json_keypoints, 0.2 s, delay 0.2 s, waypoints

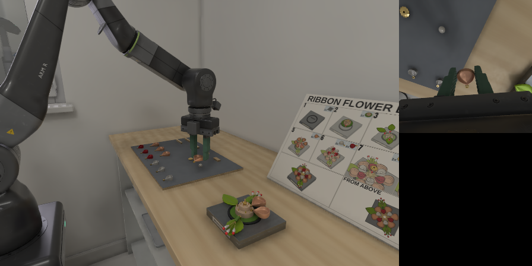R 565 -1 88, 0 1 -100, 49 -87 -1, 32. Base. Camera 247 -601 346, 45 85 -27, 88 -47 -1
{"arm": {"points": [565.1, -2.3, 207.7, 552.5, 21.9, 88.0, 577.7, -23.4, 87.4]}, "base": [0.0, 0.0, 0.000]}

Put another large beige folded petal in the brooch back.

{"arm": {"points": [571.4, -67.9, 208.0, 554.9, -48.7, 88.1, 587.1, -86.2, 87.9]}, "base": [0.2, 0.4, 0.000]}
